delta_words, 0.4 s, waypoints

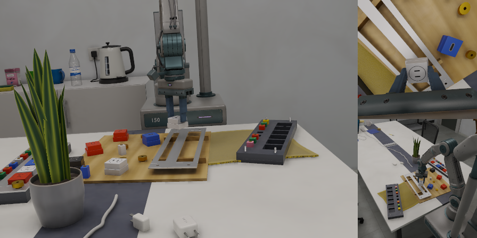R -23 254 1158, -1 100 -1, -75 0 66, 41. Base. Camera 355, -2 22 98, 100 7 0

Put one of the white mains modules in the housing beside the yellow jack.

R right 143 away 37 ccw 7 close 10 B500500500
